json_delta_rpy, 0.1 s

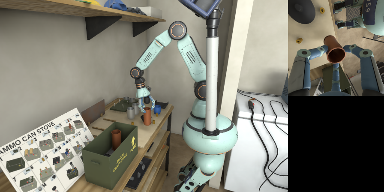R 323 84 173, -30 6 -95, -71 66 26, 45, tips 0 -32 146, 27 15 146, -26 14 146. Base. Camera -66 1107 659, 35 -87 -34, -93 -37 0

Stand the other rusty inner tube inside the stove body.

{"arm": {"position": {"x": 1.0, "y": 18.9, "z": 15.1}, "rotation": {"roll": -0.1, "pitch": 0.0, "yaw": 3.2}, "grip": 0.22}}
